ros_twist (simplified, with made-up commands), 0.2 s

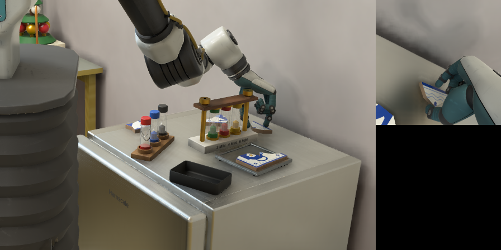R 448 -588 749, -20 -4 -98, 20 -98 0, 22, tips 15 20 124, 15 71 126, 6 43 74, -10 40 66, -21 39 60. Base. Camera -928 -201 1251, 93 -14 -34, -13 -99 5

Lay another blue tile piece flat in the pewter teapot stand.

twist: {linear: {x: 0.002, y: 0.001, z: -0.017}, angular: {x: 0.00, y: 0.00, z: 0.00}}
gripper: {position: 0.016}
thumb: {thumb_x: 0.000, thumb_y: 0.010, thumb_z: 0.000}
index: {index_x: 0.000, index_y: -0.015, index_z: 0.000}
middle: {middle_x: 0.000, middle_y: 0.000, middle_z: 0.000}
ring: {ring_x: 0.000, ring_y: 0.000, ring_z: 0.000}
little: {little_x: 0.000, little_y: 0.000, little_z: 0.000}
cmd_vel: {linear: {x: 0.000, y: 0.000}, angular: {z: 0.00}}
